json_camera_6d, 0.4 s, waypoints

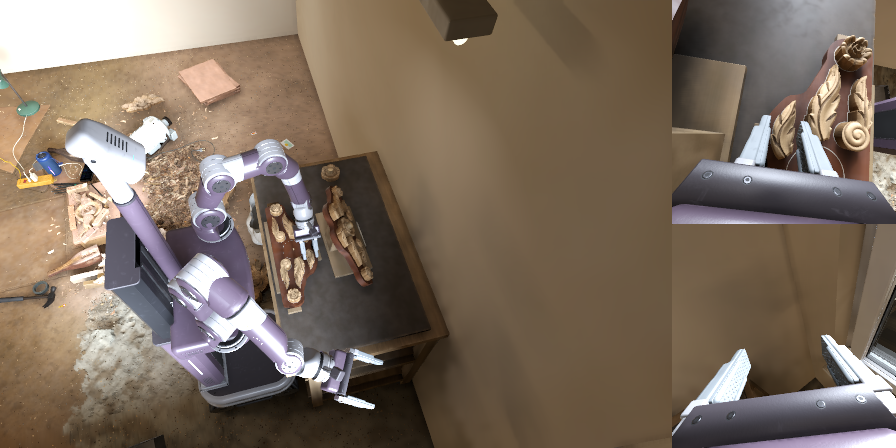R 90 394 1063, 89 38 26, -24 87 -43, 94. L -98 115 1630, 12 90 43, -97 20 -15, 35. Base. Camera 2302, 1 -54 -84
{"right": {"position": [0.090, 0.394, 1.063], "rotation": [0.389, -0.320, -0.864, -0.242, 0.869, -0.431], "gripper": 0.094}, "left": {"position": [-0.098, 0.115, 1.630], "rotation": [0.215, 0.398, -0.892, -0.969, 0.198, -0.146], "gripper": 0.035}, "base": [0.000, 0.000, 0.000]}

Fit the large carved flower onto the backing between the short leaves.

{"right": {"position": [0.089, 0.394, 1.063], "rotation": [0.389, -0.319, -0.864, -0.242, 0.870, -0.430], "gripper": 0.094}, "left": {"position": [-0.097, 0.071, 1.567], "rotation": [0.216, 0.395, -0.893, -0.968, 0.203, -0.145], "gripper": 0.036}, "base": [0.000, 0.000, 0.000]}
